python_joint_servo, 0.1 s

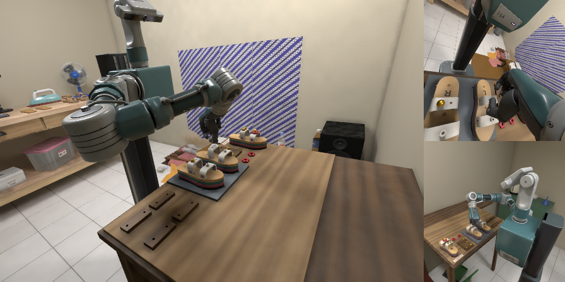R joints 82 48 -77 109 125 -91 -78, 384 -85 116, -1 1 -100, -79 61 1, 11, tips 18 28 106, 18 65 108, 6 43 73, -10 40 64, -22 39 59. Torso joints 633. Base. Camera 698 -644 390, -44 81 -39, 89 45 -9
arm.servo_j([1.435, 0.831, -1.345, 1.904, 2.173, -1.596, -1.370])
arm.gripper.move(0.011)
arm.move_thumb(0.018, 0.028, 0.106)
arm.move_index(0.018, 0.065, 0.108)
arm.move_middle(0.006, 0.043, 0.073)
arm.move_ring(-0.010, 0.040, 0.064)
arm.move_little(-0.022, 0.039, 0.059)
torso.move(0.633)
base.move(0.000, 0.000, 0.000)

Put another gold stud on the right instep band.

arm.servo_j([1.398, 0.738, -1.380, 1.903, 2.101, -1.413, -1.211])
arm.move_index(0.018, 0.064, 0.108)
arm.move_middle(0.006, 0.043, 0.074)
arm.move_ring(-0.010, 0.040, 0.066)
torso.move(0.635)
